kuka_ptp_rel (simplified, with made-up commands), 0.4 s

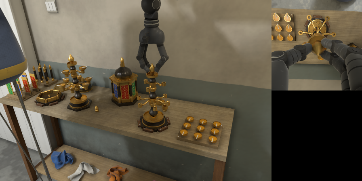R joints 99 42 -115 116 -70 -2 58, 662 -218 299, 0 0 -100, -25 97 0, 17, tips 0 -21 176, 15 18 177, -15 20 178. Torso joints 909. Camera -69 -799 643, 65 62 -44, 67 -74 -6

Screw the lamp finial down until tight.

PTP_REL {A1 -1.97, A2 0.48, A3 2.77, A4 0.03, A5 -2.20, A6 -0.86, A7 40.25}
GRIP(2.5)
